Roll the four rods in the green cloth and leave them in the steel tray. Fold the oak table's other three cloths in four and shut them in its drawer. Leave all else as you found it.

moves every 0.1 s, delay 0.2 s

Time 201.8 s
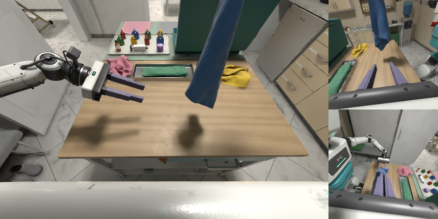C555 R536508326418558501501500600003e618513271 L481585327590543499499500400049e373543270 E500555

hold
hold
hold
hold
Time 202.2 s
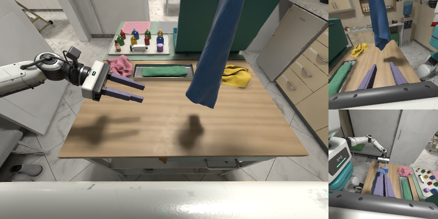C555 R536508326418558501501500600003e618513271 L481585327590543499499500400049e373543270 E500555

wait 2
R500500499505496499500 L501499500500500499500
R500500499511493498500 L503497500500500498500
R500500498514491498500 L503496500500500497500
R500500498515491498500 L504495500500500497500
R500500498514491497500 L504495500500500498500
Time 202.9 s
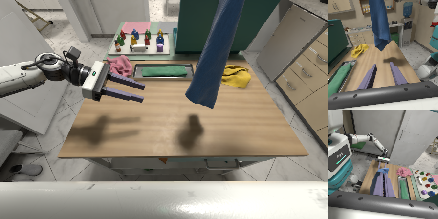C555 R536508326419559502494489599003e618514272 L482585327591541499499500400049e373544270 E500555

R500499498514490497500 L504495499500500498500
R500500499514490497500 L503496500500500498500
R500500498514490497500 L503496500500500497500
R500500498514490497500 L504495500
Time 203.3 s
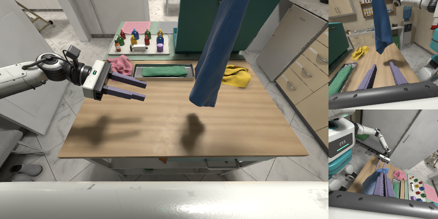C555 R536508325422562503479468592003e617514272 L483582326593538499499500400049e373545270 E500555

R500500498514490497500 L504495500500500498500
R500500498514490497500 L503495500500500497500
R500500498514490497500 L503496500
R499500498514489496500e499497499 L503496500500500498500
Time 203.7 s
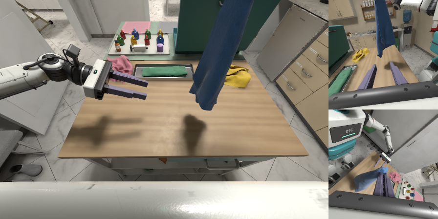C555 R536508324424565505463451579003e617514273 L485580326594534499499500400049e373546271 E500555

R500500498513489496500 L504496500500500497500
R500500498513490496500 L503496500
R500500499513490497500 L503495501500500498500
R500500498513489497500 L504495500500500497500
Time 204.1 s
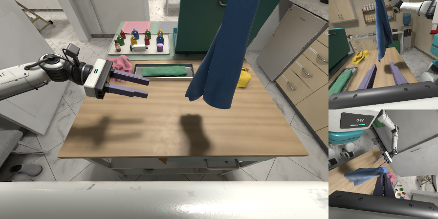C555 R536508323427568507448439560003e617512273 L487579326595531499499500400049e374546271 E500555

R500500498513489496500 L504496500500500497500
R500500498513489496500 L504496500500500498500
R500500498513489496500 L503496500500500498500
R500500498513489496500 L504495500500500498500
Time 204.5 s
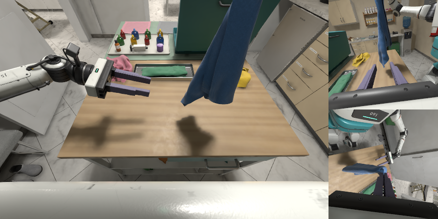C555 R536508322430571510436432537003e616512274 L488576327596527499499500400049e374547271 E500555

R500500498513488496500 L504495500500500497500
R500500499512488495500 L504495500500500497500
R500500499512489495500 L503496500500500498500
R500499498511490496500 L503497500500500498500
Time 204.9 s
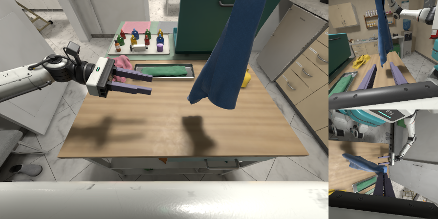C555 R536508322433573512427432511003e615512275 L490574327597523499499500400049e375548272 E500555

R500500498509492497500 L503497500500500498500
R500500499505495498500e501498498 L501498500
R500500500 L500499500
hold
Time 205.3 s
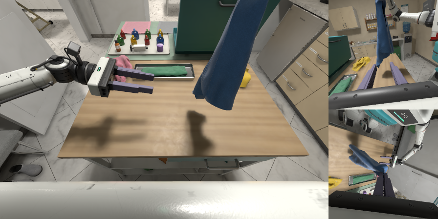C555 R536508321436575514423437490003e615512275 L491573327598521499499500400049e375549272 E500555

hold
hold
hold
hold
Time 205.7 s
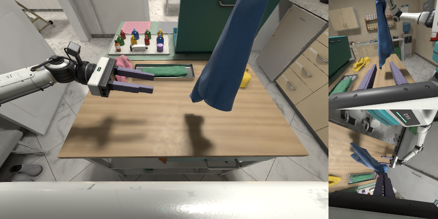C555 R536508321436576514423437489003e615512275 L491573326598521499499500400049e375549272 E500555

hold
hold
hold
hold
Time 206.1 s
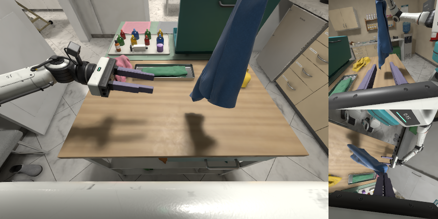C555 R536508321436576514423437490003e615512275 L491573326598521499499500400049e375549272 E500555

hold
hold
hold
hold
